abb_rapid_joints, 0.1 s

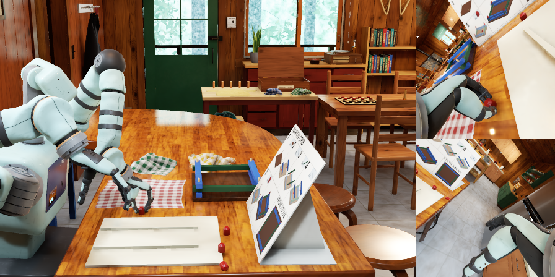R joints 76 136 -44 119 138 -83 49, 360 -441 1242, 0 0 -100, 98 -17 0, 81, tips 13 -10 103, 18 89 104, 3 90 105. L joints 156 25 -126 140 106 -62 176, 351 82 1017, 0 0 -100, -85 -52 0, 16, tips 13 -24 104, 17 -53 105, 3 -52 105. Torso joints 259. Base. Camera 595 -1439 1626, -3 97 -24, 100 3 0
T_ROB_R: MoveAbsJ [75.9,136.1,-44.5,118.9,138.2,-82.9,49.4], vmax, fine, tool0;
T_ROB_R: g_MoveTo 80.6;
T_ROB_R: Set_thumb [12.6,-10.3,103.3];
T_ROB_R: Set_index [17.8,89.0,104.3];
T_ROB_R: Set_middle [3.4,89.6,105.3];
T_ROB_L: MoveAbsJ [155.8,25.4,-126.0,139.6,106.2,-62.2,175.7], vmax, fine, tool0;
T_ROB_L: g_MoveTo 15.6;
T_ROB_L: Set_thumb [12.5,-24.4,104.3];
T_ROB_L: Set_index [17.4,-52.7,105.4];
T_ROB_L: Set_middle [3.5,-52.4,105.4];
Set_torso [258.7];
Set_base [0.0,0.0,0.0];

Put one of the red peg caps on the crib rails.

T_ROB_R: MoveAbsJ [75.9,136.1,-44.5,118.9,138.2,-82.9,49.3], vmax, fine, tool0;
T_ROB_L: MoveAbsJ [156.8,24.7,-126.7,139.6,106.0,-60.7,174.8], vmax, fine, tool0;
T_ROB_L: g_MoveTo 10.9;
T_ROB_L: Set_thumb [12.5,-23.4,104.3];
T_ROB_L: Set_index [17.4,-47.7,105.4];
T_ROB_L: Set_middle [3.5,-47.4,105.4];
Set_base [-0.1,0.0,0.0];
